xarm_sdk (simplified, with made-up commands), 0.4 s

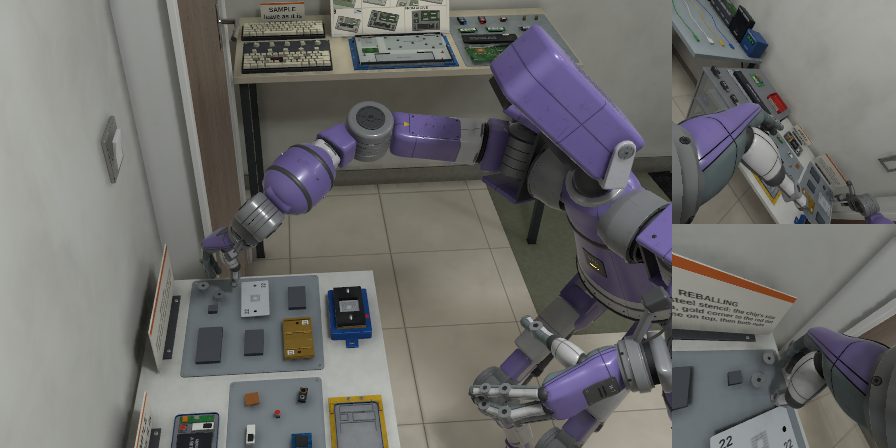R 667 -409 38, 0 0 -100, 37 -93 0, 35, tips 15 22 125, 24 72 125, 6 72 125, -10 40 66. L 547 233 342, 18 -93 -31, -91 -28 31, 96, tips 15 12 123, 21 -106 124, 4 -106 125, -13 -107 122. Base. Camera 1032 613 1029, -41 -66 -63, -85 53 -1
right.set_servo_cartesian([666.8, -409.4, 37.7, 179.8, 0.1, 21.5])
right.set_gripper_position(312)
right.move_thumb(15.1, 21.6, 124.7)
right.move_index(23.5, 72.0, 125.4)
right.move_middle(6.2, 71.6, 125.1)
right.move_ring(-9.9, 40.2, 66.4)
left.set_servo_cartesian([546.8, 232.7, 341.6, 135.2, -64.1, -31.1])
left.set_gripper_position(850)
left.move_thumb(15.0, 12.0, 123.1)
left.move_index(21.1, -105.6, 124.2)
left.move_middle(3.9, -106.2, 125.3)
left.move_ring(-12.6, -106.9, 121.5)
base.move(0.0, 0.0, 0.0)

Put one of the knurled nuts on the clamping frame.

right.set_servo_cartesian([676.9, -400.0, 37.6, 179.9, -0.3, 44.5])
right.set_gripper_position(313)
right.move_index(23.5, 72.2, 125.4)
right.move_middle(6.9, 72.2, 125.6)
right.move_ring(-9.9, 39.5, 65.8)
base.move(0.1, -0.1, 0.0)
